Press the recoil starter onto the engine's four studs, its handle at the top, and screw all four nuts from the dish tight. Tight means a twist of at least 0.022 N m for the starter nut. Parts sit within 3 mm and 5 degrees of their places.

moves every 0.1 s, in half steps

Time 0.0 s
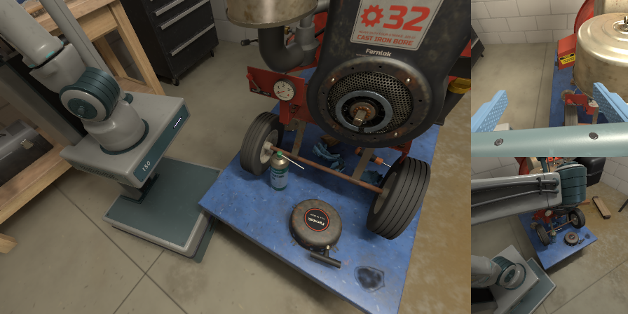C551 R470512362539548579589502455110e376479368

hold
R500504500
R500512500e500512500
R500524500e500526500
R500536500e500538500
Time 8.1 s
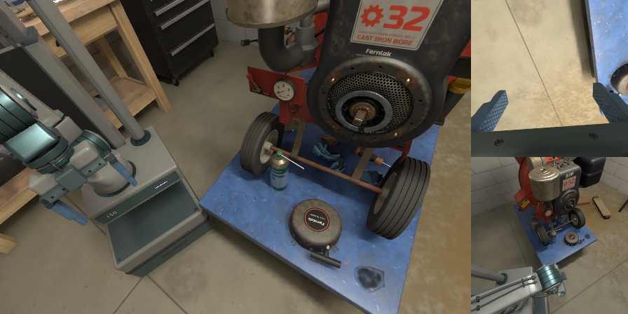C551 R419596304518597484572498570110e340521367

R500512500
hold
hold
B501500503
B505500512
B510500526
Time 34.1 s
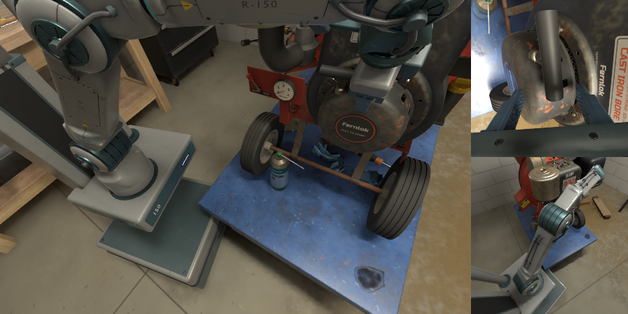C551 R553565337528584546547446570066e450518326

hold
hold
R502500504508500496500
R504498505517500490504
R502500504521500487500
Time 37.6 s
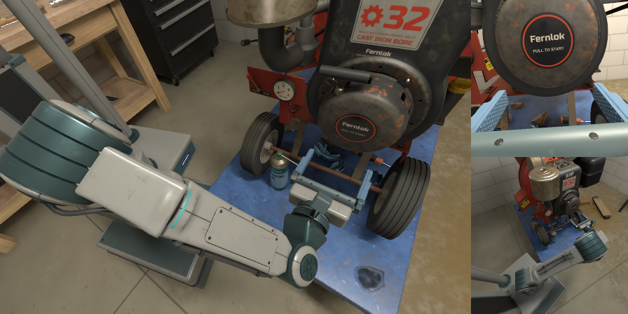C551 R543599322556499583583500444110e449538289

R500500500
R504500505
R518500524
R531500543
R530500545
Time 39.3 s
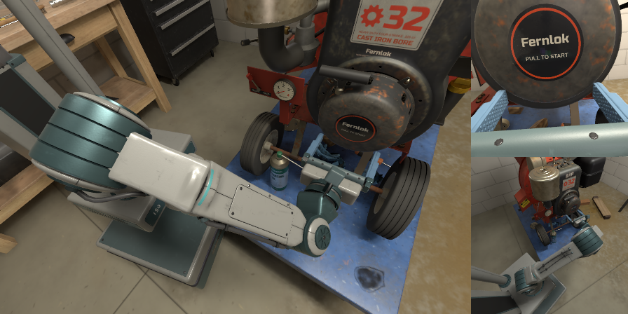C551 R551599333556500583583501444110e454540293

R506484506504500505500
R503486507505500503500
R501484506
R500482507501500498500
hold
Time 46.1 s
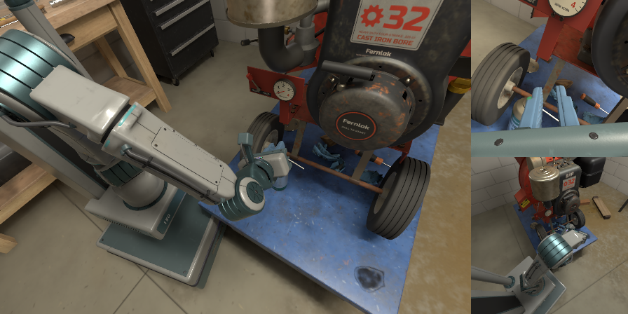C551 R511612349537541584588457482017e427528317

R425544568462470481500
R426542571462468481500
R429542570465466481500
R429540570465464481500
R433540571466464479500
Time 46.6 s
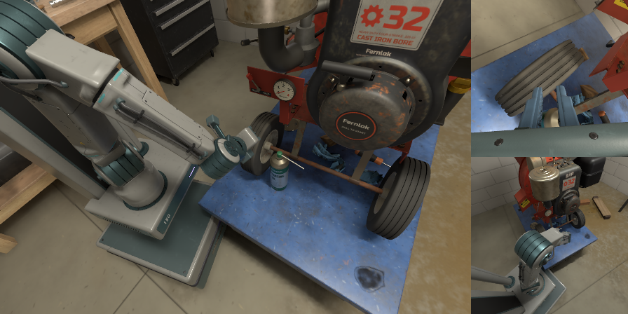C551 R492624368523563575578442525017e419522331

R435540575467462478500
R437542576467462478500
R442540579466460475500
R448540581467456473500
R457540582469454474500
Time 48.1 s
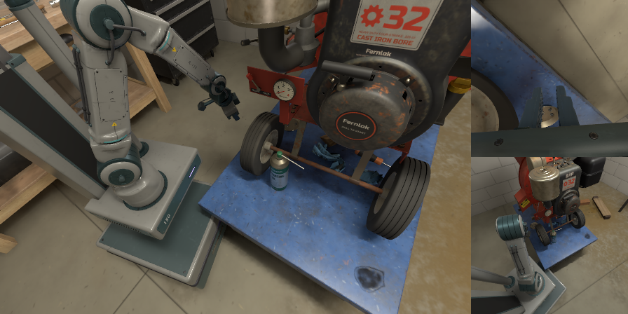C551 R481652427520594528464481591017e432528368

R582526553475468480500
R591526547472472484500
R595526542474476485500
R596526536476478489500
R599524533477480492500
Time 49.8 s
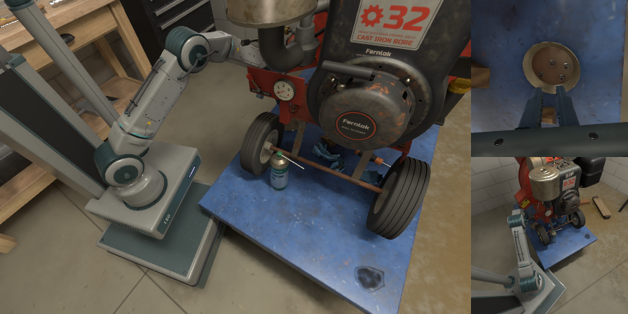C551 R532666446531595497430525567017e459564397

hold
hold
R489522512514510493500
R479544520532522485500
R476544518536540483500
R482530509533558486500
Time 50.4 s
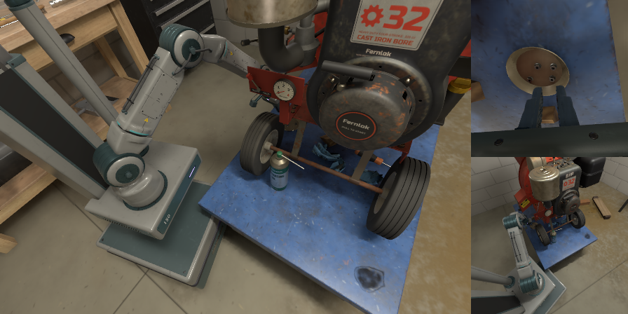C551 R529673450540591508449515584017e454562401

R489518502526568491500
R497508493521572495500
R501500491517574497500
R505500489516574498500
R508498488515572503500
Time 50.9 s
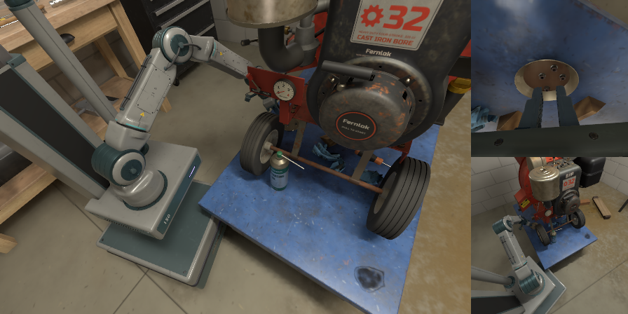C551 R528675448545589494514500599017e443567415

R512500486514570507500
R515502488513562513500
R517506490513554521500
R518510491517544526500
R517514497517534528500
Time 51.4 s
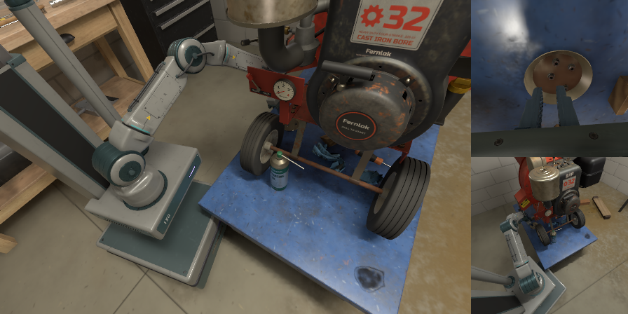C551 R532676445526596487559495581017e452576413

R517516500518522531500
R513516502518514531500
R509508501511506519500
hold
R500500500502500501500
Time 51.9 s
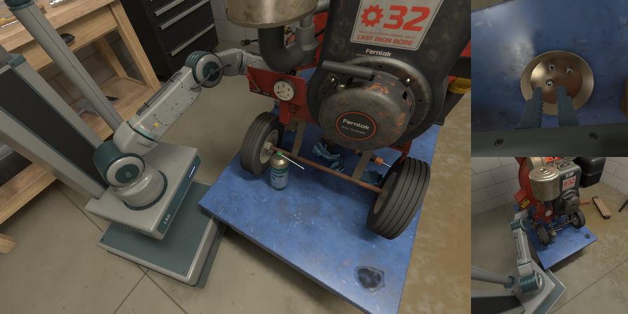C551 R535679446505600496568500573017e464584406

hold
hold
Re492504512
Re485506519
Re482510524
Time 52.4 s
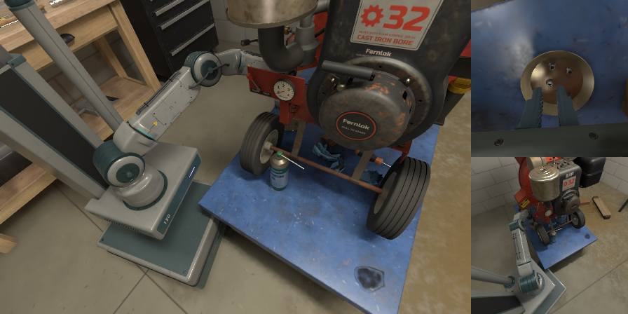C551 R535679445505600496569500573017e462584408

Re480512525
Re483514525
hold
hold
R500498500
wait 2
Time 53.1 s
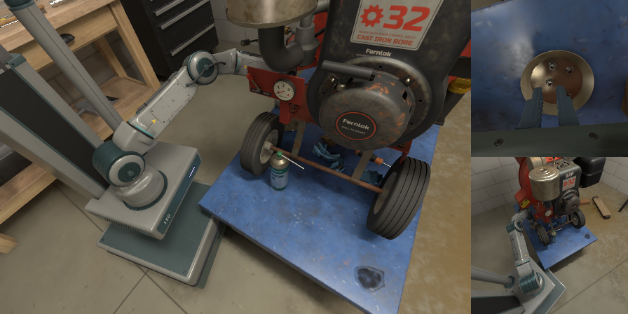C551 R535679445505600496569500573017e459586412

R501528498500506500500
R502554497500512500500
R502556497500510500500
R503536499
R503522499
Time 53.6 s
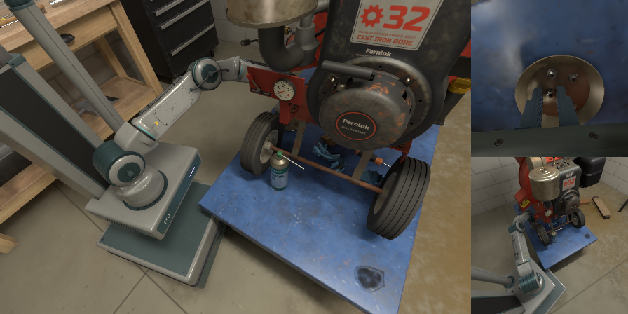C551 R535689445504600496573500569017e461593413

R501512498
hold
R498502499
hold
R500500500
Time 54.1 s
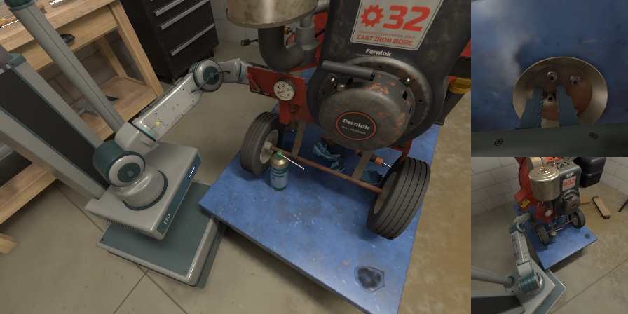C551 R535691445505600496573499569017e461594413

R500500500500496500500
R498498499497478501500
R499496497496456502500
R499496497496444502500
R499496497497446501500
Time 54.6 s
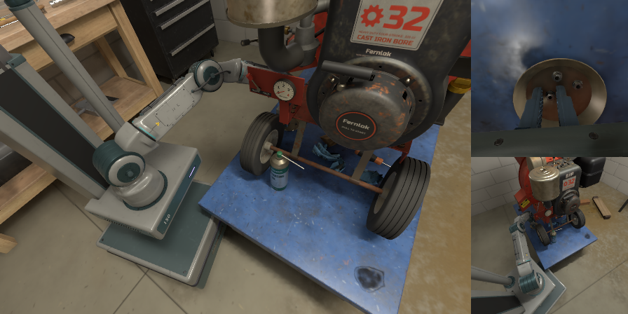C551 R535691444505600495556501583017e462593412

R497500501497466501500
R500502500499488502493
R500504500
R500500500501502498496
R500500500
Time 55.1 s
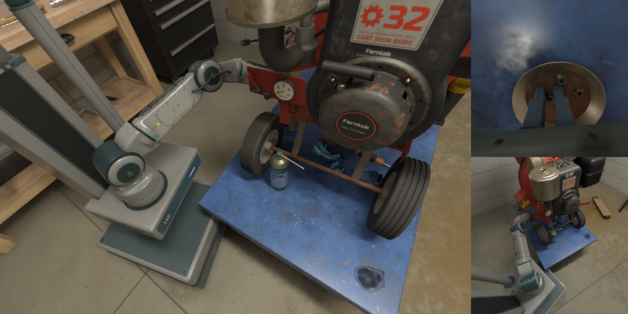C551 R535691444505600495538502592010e462592411

R500498500500500500496
R500488500
R497474501e491488506
R496456502e487476505
R492444504501500498500
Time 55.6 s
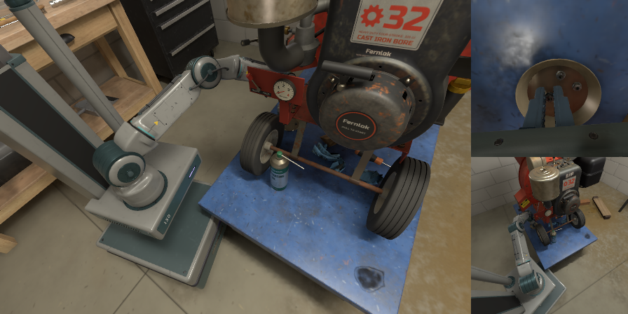C551 R535687445505600495538502592010e460589412

R472438505506494487500
R445442506512488479500
R427438501515486474500
R423436492517488475500
R422432484518488481500
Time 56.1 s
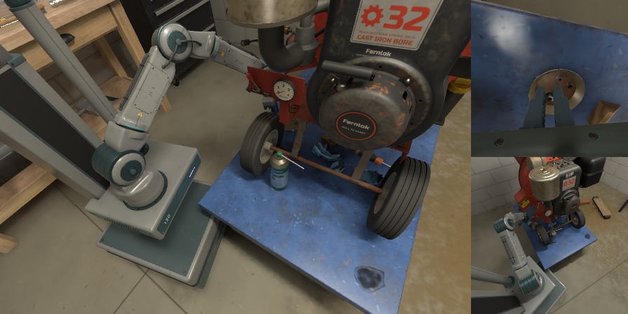C551 R521669445524597508528485595010e443560410

R422430476517488485500
R424428470518490488500
R426428467517490490500
R432430461516492494500
R434428458517492497500
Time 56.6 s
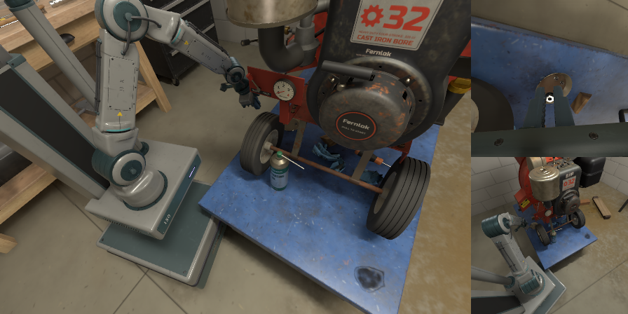C551 R501650437533591526516467593010e428535388

R436428455517492497500
R439426451518494498500
R442426446517496500500
R446428444518496502500
R464452464513496502500
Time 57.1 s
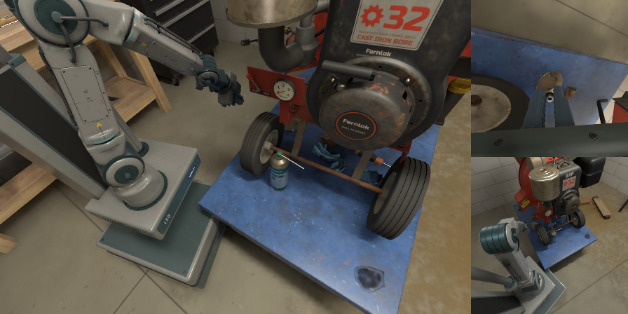C551 R485630424534584542511452587010e413521359

R487482487
hold
R502500501
R501496498
R486474478506500502500
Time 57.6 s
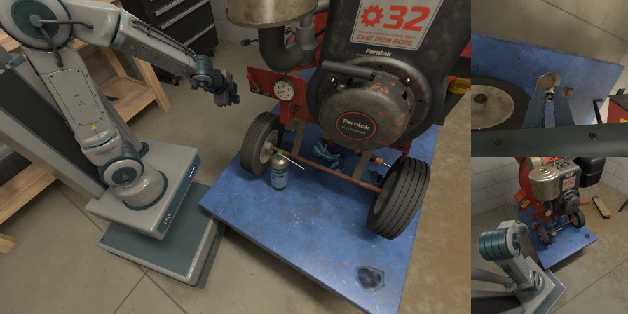C551 R483627422533583545510450586010e411520356

R468444452515498503500
R459426436519498503500
R464426432521500505500
R470426429523502506500
R475426426524502507500
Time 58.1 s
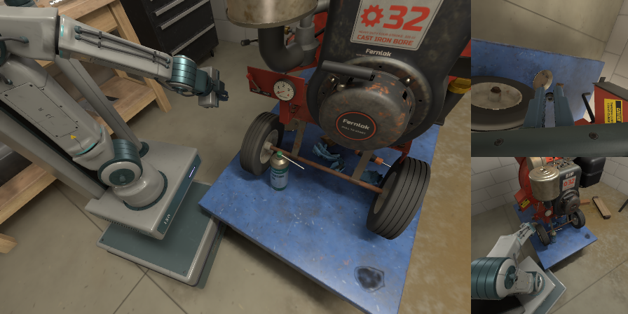C551 R475612408531576557511438577010e388519341

R485428422525504510500
R494428419526506508500e447510467
R505430417528508509500
R515432416528508509500
R527436417529510510500
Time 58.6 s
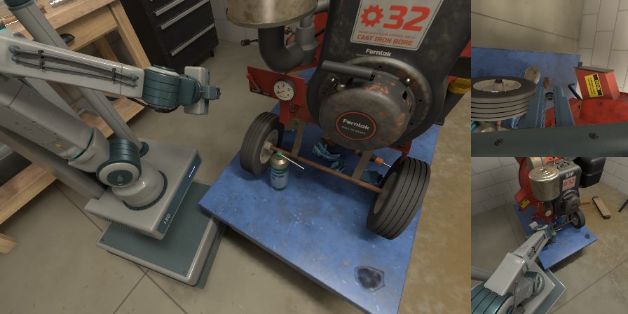C551 R474591385530561573521421557010e375521334

R537440416532512510500
R550446418533516508500
R563452422533516508500
R572458425533516508500
R580464428534518506500
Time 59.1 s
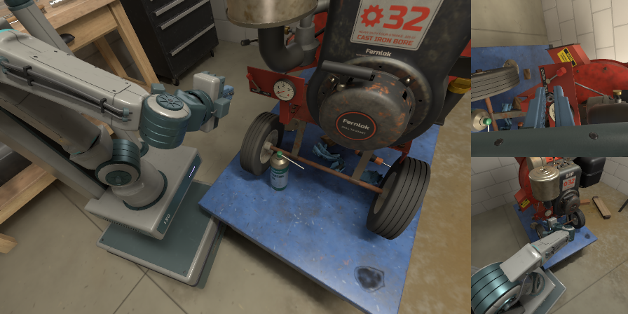C551 R488576363536540584533410528010e389519338

R586470433535520505500
R593476437535520505500
R597480442535518505500
R599484446535518505500
R603490451535518502500
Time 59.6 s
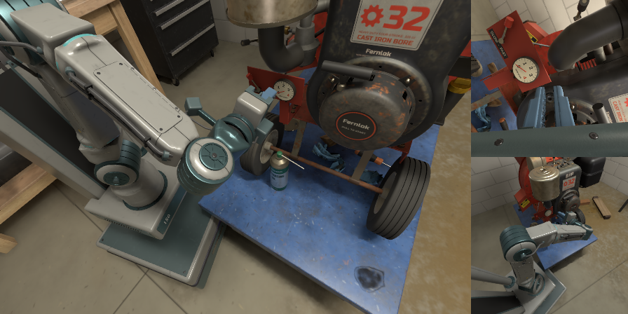C551 R512570346549514586540408493010e421522344

R604494457533518501500
R589498490523514501500
R565502529512506501500e539518517
R535502538
R515504517
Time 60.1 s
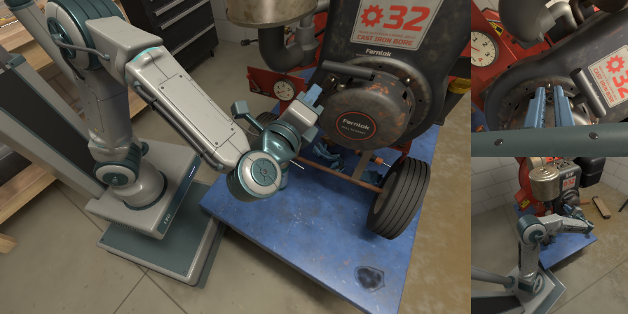C551 R532569346556500583539412474010e438528346

hold
hold
R522510522493508496500
R543516543486512493500
R544512549489510495500
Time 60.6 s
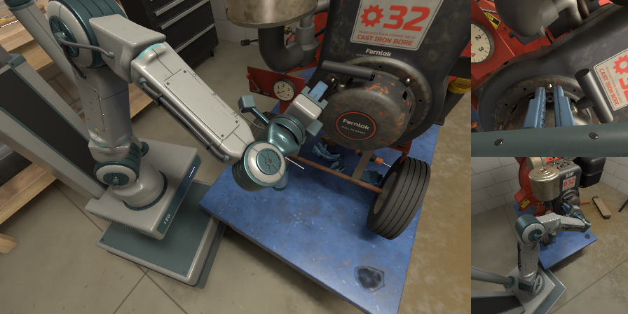C551 R537571351560502580535409476010e438528348

R531504536
R519502525
R512502515
R506500509
R504502508502500504500
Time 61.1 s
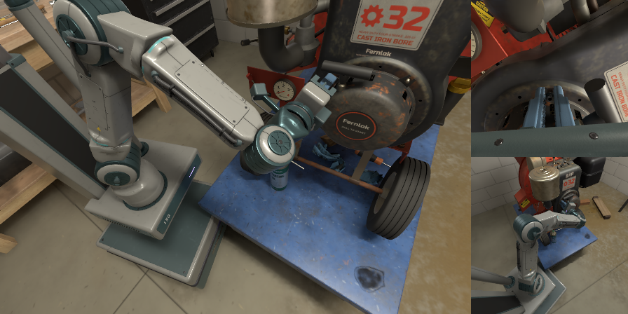C551 R542571356562503578533409477010e438528350

R504500508516500523500
R504500508530500542500
R504500508524498533500e504502505
hold
R503502509
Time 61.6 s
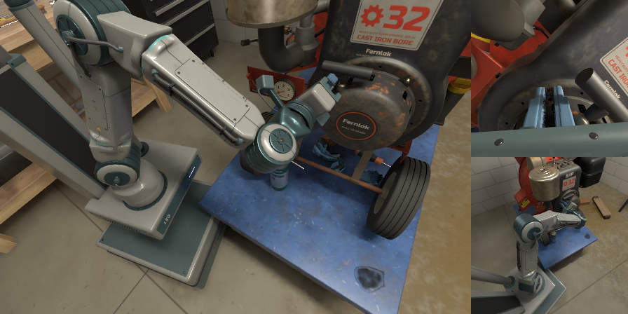C551 R542571356561504579551422464010e438528350

hold
hold
R498502503
R495502497
hold
R495502497
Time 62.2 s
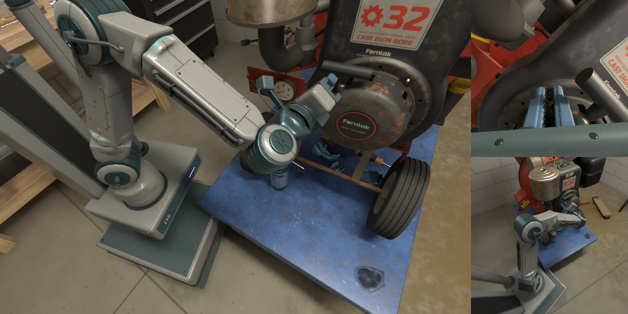C551 R542571356561504579551422464010e439528350

hold
R495502497499500502500
hold
hold
R498500499504494498515
R499498502506488494505
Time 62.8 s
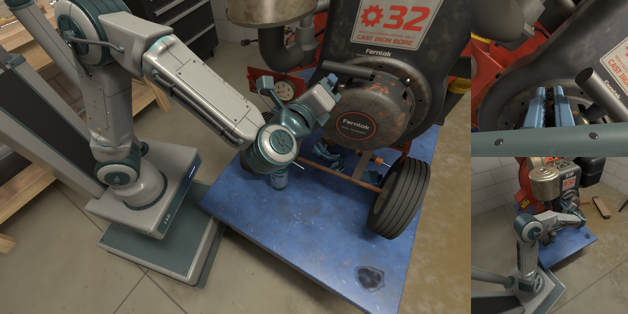C551 R542571356560503580551422464011e439529350

R502494501497490486500
R502490501489496481500
R494486506490498486500
R486484510
R486494510499500497500
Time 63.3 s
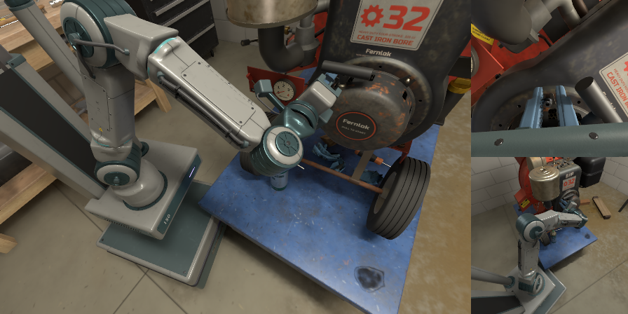C551 R540569357556500583544415470015e440529349

R490516508
R502522501
R510514492
R515500488
R514490490
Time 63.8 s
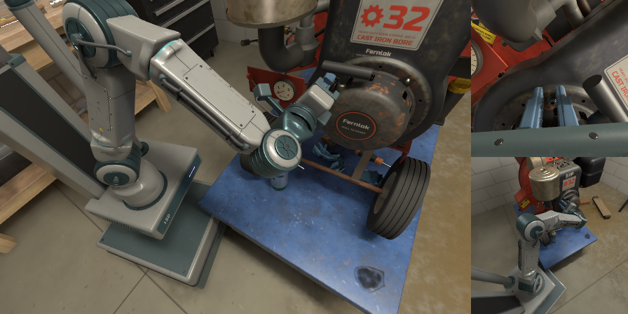C551 R541571357556500583544415470015e442530349

R501482498
R488484507
R484496509
R488514507
R502520501
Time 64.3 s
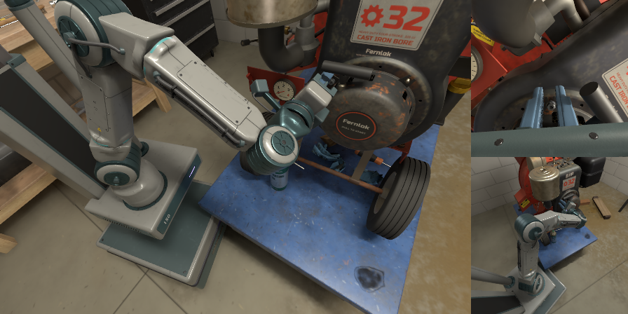C551 R539570358556500583544415470015e439529349

R512512493e520512506
R516498491
R513490492
R500482500
R488484507
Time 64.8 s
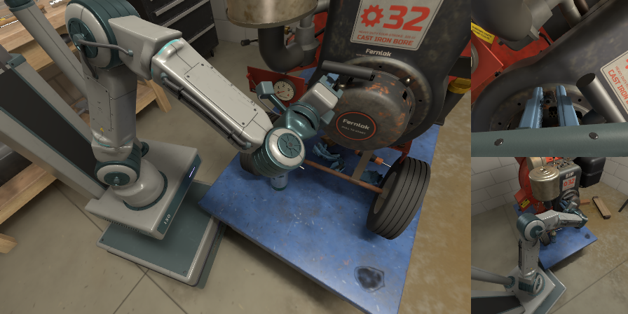C551 R541570357556501583544415471016e441530350

R484496509
R488514507
R502520501
R512514493
R517500490
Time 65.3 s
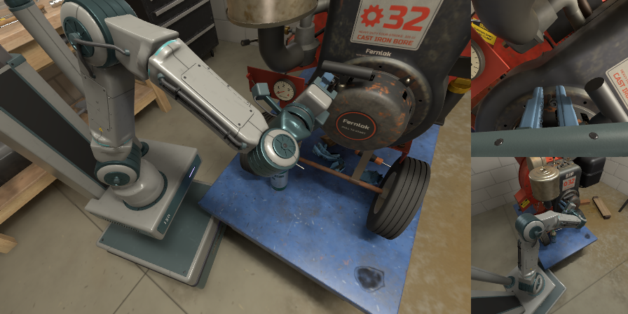C551 R540571358556500583543415470016e441530350

R514490490
R500482500
R487484508
R483494510
R490512508
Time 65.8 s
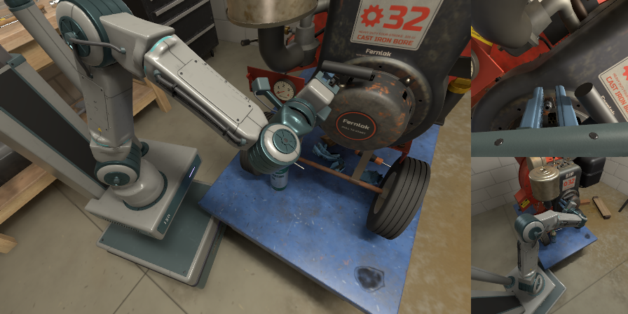C551 R540569358556500583544415471015e439529349

R502520501
R510514492
R515500488
R515490488
R501482498
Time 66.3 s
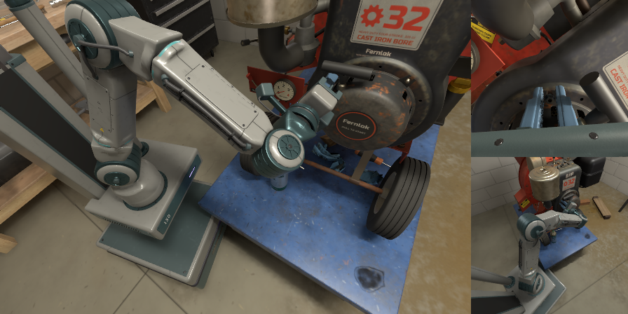C551 R542571357556500583544415470016e442530349

R488484507
R486496510
R490514508
R502518501
R510512492e520510506
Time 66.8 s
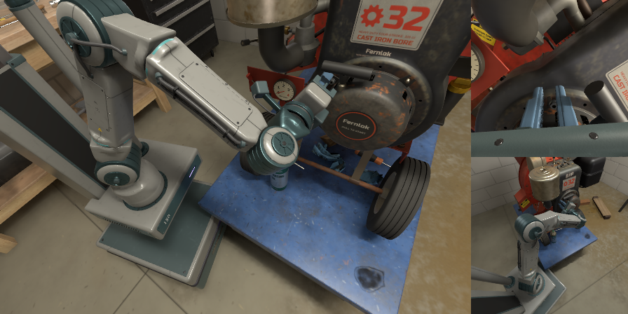C551 R540571358556500583544415470015e440529349

R514498490
R513490492
R501482498
R488484507
R486496510
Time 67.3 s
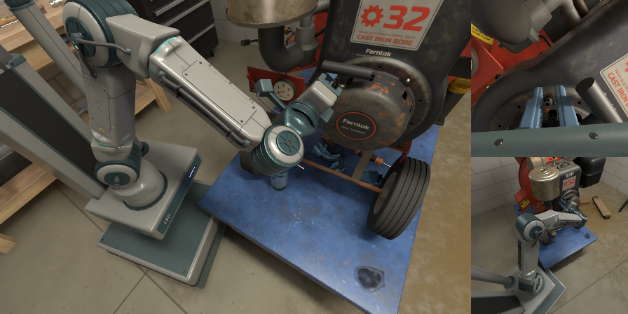C551 R541569357556501583544415471015e440529350

R487512508
R494514506
hold
hold
R508506496
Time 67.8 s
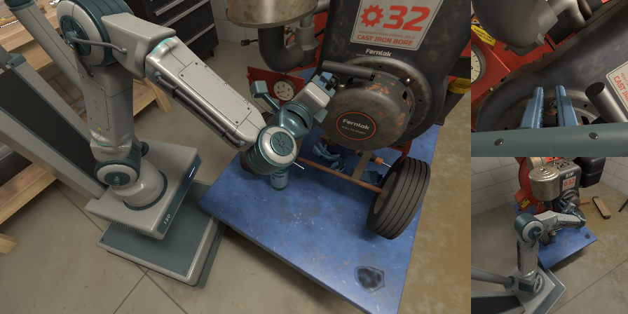C551 R539571359556500583544415470015e439529350

R514510490
R517500490
R514490490
R500482500
R488484507
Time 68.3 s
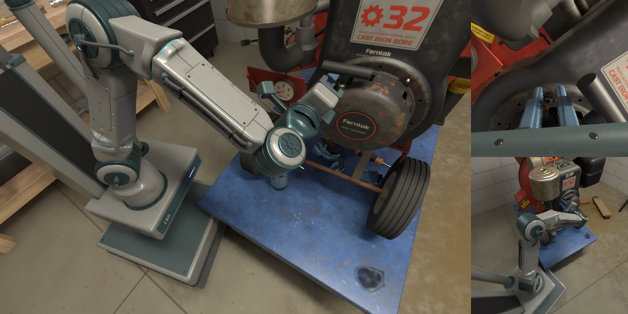C551 R542570357556501583544415471016e441530349

R484494509
R488514507
R502520501
R512514493
R515498488
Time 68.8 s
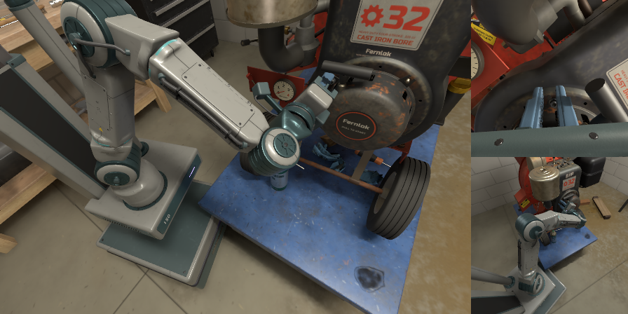C551 R540571358556500583543415470015e441530349

R514490490
R500482500
R490484508
R486496510
R488514507
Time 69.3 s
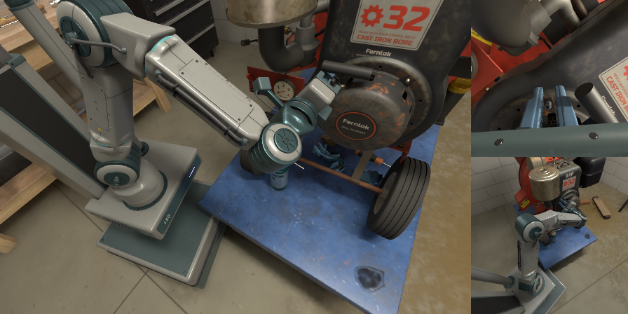C551 R541569358556500583544415471015e439529349

R500518500
R510514492
R517500490e518510505
R514490490
R500482500
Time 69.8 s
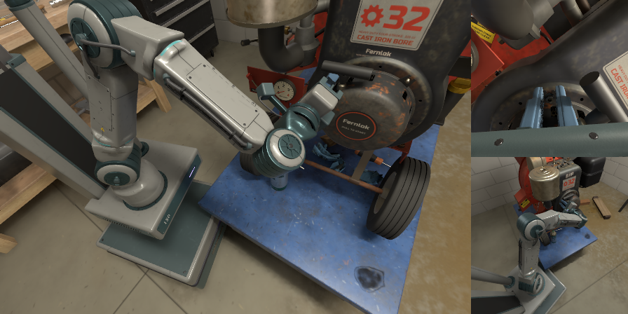C551 R542571357556500583544415471015e442530350

R488484507
R484496509
R490514508
R502518501
R512514493
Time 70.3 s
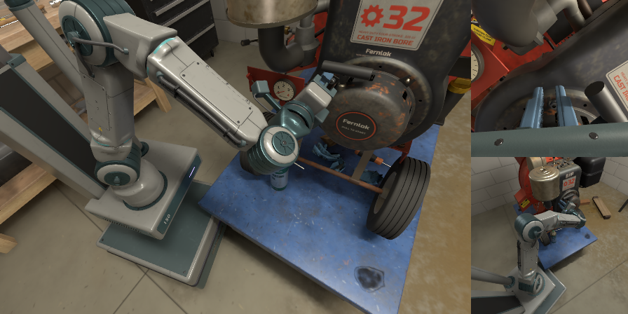C551 R540571358556500583544415470015e440529350

R514498490
R513490492
R500482500
R488484507
R486496510
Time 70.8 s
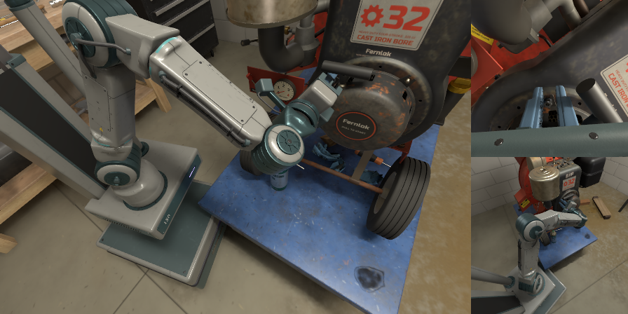C551 R541569358556500583544415471015e440529350

R490514508
R502520501
R510514492
R515498488
R514490490
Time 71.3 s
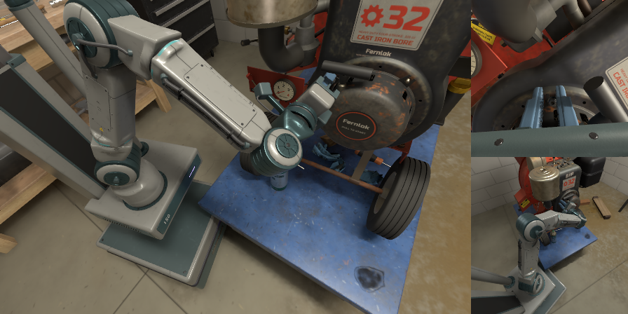C551 R541571358556500583543415470015e442530349

R501482498
R488484507
R486496510
R490514508
R500520500
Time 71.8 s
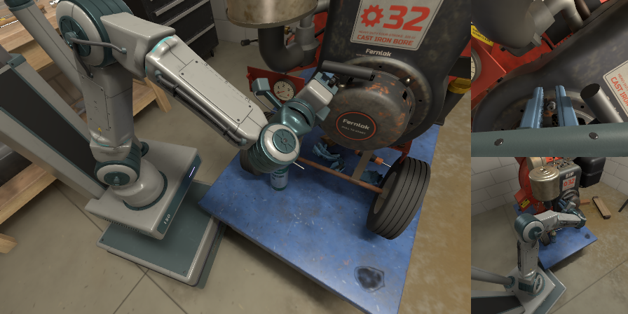C551 R540570359556500583544415470015e439529350

R510512492
R515498488e517508504
R514490490
R502482501
R490484508
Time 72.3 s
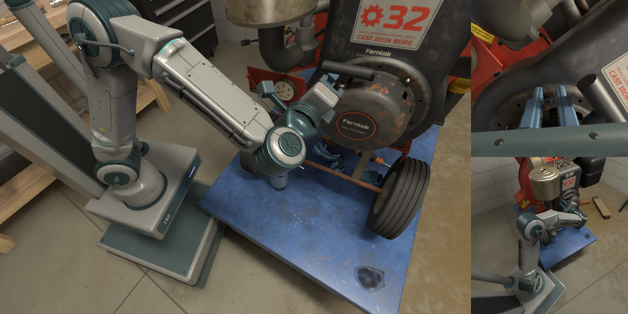C551 R542570357556501583544415471016e442530350

R486496510
R487512508
R494514506
R496504502
hold
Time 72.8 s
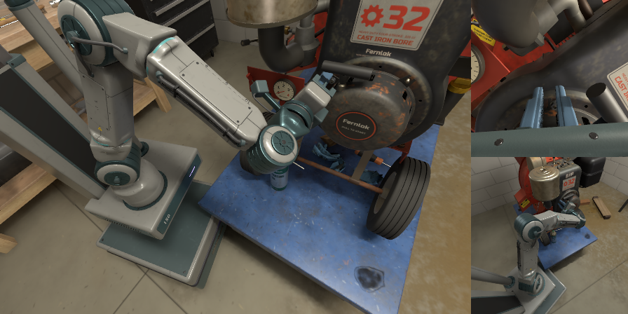C551 R539571359556500583544415470015e439529350

hold
R508506496
R514508490
R518498488
R514490490
